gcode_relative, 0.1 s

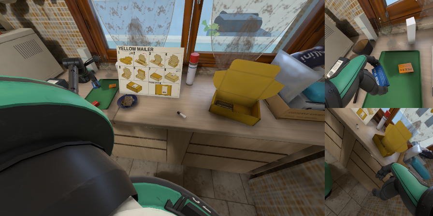R 331 -332 150, 0 -1 -100, 77 64 0, 34, tips 15 22 125, 24 71 126, 6 71 126, -10 40 67, -22 39 60. L 336 766 80, 14 -4 -99, -35 -94 -2, 70, tips 15 -5 125, 23 -90 125, 6 -90 125, -10 -40 59, -21 -40 53. Base. Head 34 46. Camera 83 45 499, 55 39 -74, 56 -83 -2

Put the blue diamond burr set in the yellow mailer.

T1 G91 G1 X0.0 Y0.0 Z0.0 A0.0 B0.0 C0.0 S33.8
T2 G91 G1 X-2.2 Y-23.0 Z3.0 A-0.4 B-0.2 C-3.3 S55.3
